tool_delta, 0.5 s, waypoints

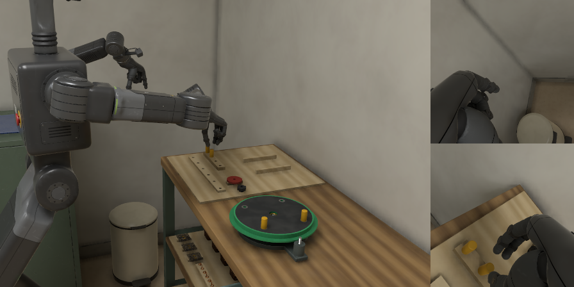R 3 587 1597, 0 100 0, 74 0 67, 24, tips 15 28 124, 24 66 125, 7 67 125, -10 40 66, -22 39 59. L -312 447 1828, 0 100 0, -49 0 -87, 72, tips 15 12 123, 16 -106 124, 6 -44 74, -10 -40 66, -21 -39 59. Base. Camera 668, 1 35 94, 100 -3 0

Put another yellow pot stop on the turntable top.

R498499537500500500488t500506500i500493500m500493500r500500500l500500500 L500500500t500500501i499499500m500500500r500500500l500500500 B500500500
